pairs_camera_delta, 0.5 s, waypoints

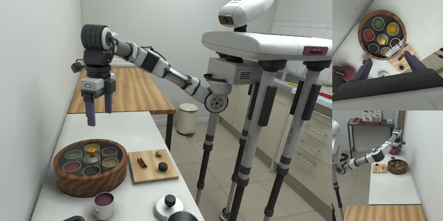R -198 14 665, -7 92 38, 24 -35 91, 90. Base. Camera 485, 7 -92 -38

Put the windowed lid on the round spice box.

done
